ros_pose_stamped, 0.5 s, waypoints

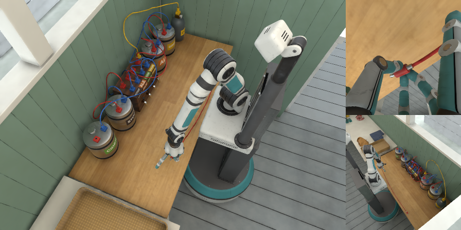R 263 327 85, 3 6 -100, -99 16 -2, 12, tips 0 -14 145, 102 -33 139, 7 12 145, -7 12 145, -111 -36 130. Base. Camera 66 807 1395, 20 -48 -86, -93 -38 0
pose: {position: {x: 0.2627, y: 0.3274, z: 0.0850}, orientation: {x: -0.647, y: 0.762, z: 0.015, w: 0.030}}
gripper: {position: 0.0121}
thumb: {thumb_x: 0.0000, thumb_y: -0.0144, thumb_z: 0.1448}
index: {index_x: 0.1015, index_y: -0.0332, index_z: 0.1388}
middle: {middle_x: 0.0065, middle_y: 0.0124, middle_z: 0.1455}
ring: {ring_x: -0.0066, ring_y: 0.0120, ring_z: 0.1447}
little: {little_x: -0.1111, little_y: -0.0363, little_z: 0.1297}
base: {forward: 0.0000, left: 0.0000, turn_left: 0.000}

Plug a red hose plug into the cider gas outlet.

pose: {position: {x: 0.2943, y: 0.3295, z: 0.1150}, orientation: {x: -0.319, y: 0.946, z: 0.031, w: 0.042}}
gripper: {position: 0.0178}
thumb: {thumb_x: 0.0000, thumb_y: 0.0178, thumb_z: 0.1174}
index: {index_x: 0.1014, index_y: -0.0331, index_z: 0.1391}
middle: {middle_x: -0.0085, middle_y: -0.0155, middle_z: 0.1215}
ring: {ring_x: 0.0065, ring_y: -0.0139, ring_z: 0.1237}
little: {little_x: -0.1114, little_y: -0.0365, little_z: 0.1295}
base: {forward: 0.0000, left: -0.0008, turn_left: 0.000}
